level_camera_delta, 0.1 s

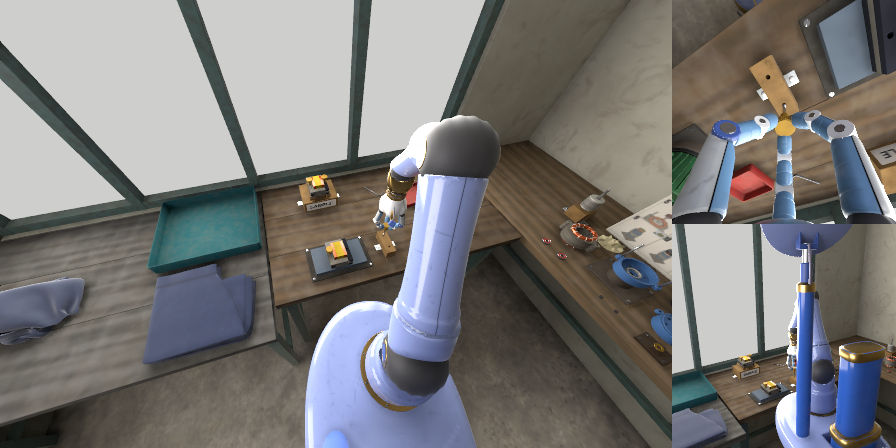R 184 646 501, 0 100 0, -74 0 67, 19, tips 0 -17 146, 16 9 146, -15 9 146. Base. Camera 755, 0 79 61, 100 0 0

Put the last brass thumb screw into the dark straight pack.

R500488500500500500485t500513494i484492491m517489490 B500500500
